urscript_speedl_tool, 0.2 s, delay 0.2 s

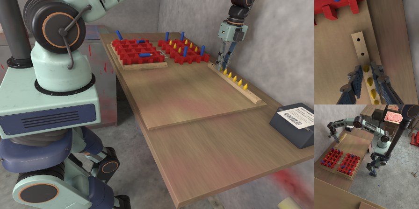R 335 358 827, 1 100 -1, 93 0 37, 21. Base. Camera 1273, 6 59 80, 100 -10 0

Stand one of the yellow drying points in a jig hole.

speedl(in_tool([0.000, 0.000, -0.003, 0.00, 0.00, 0.00]), a=5)
rq_move(255)
set_base([0.000, 0.000, 0.00])
